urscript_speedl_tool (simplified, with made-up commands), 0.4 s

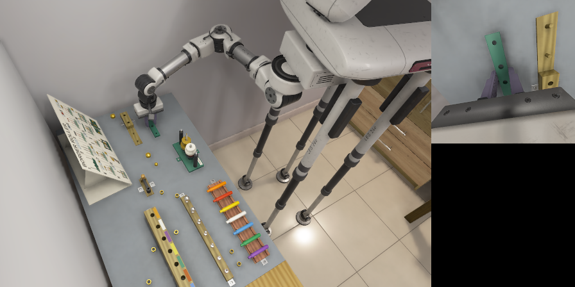R -187 1042 854, 0 100 0, -87 0 -49, 24. Base. Camera 1056, 8 81 59, 100 -10 0

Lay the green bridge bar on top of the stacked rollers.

speedl(in_tool([0.000, 0.000, -0.081, 0.00, 0.00, 0.00]), a=5)
rq_move(254)
set_base([0.000, 0.000, 0.000])
